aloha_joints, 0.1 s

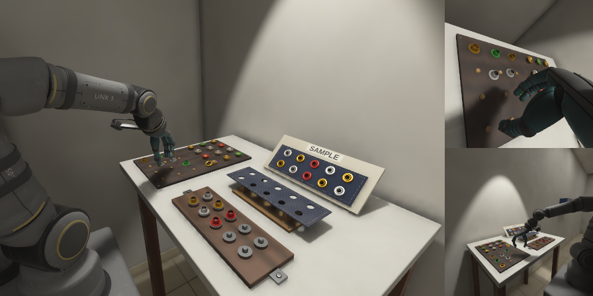R joints -39 -23 -12 130 5 37 -16, 349 176 60, 0 -1 -100, 77 64 0, 42, tips 12 12 104, 18 67 105, 4 67 105. Torso joints 380. Base. Camera 106 -458 359, 54 75 -38, 81 -58 0
[-0.684, -0.405, -0.204, 2.269, 0.083, 0.642, -0.279, 0.53, 0.012, 0.012, 0.104, 0.018, 0.067, 0.105, 0.004, 0.067, 0.105, 0.380, 0.000, 0.000, 0.000]

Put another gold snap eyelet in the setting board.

[-0.677, -0.259, 0.013, 2.156, 0.018, 0.602, -0.014, 0.53, 0.012, 0.012, 0.105, 0.018, 0.066, 0.106, 0.004, 0.068, 0.105, 0.380, 0.000, 0.000, 0.000]
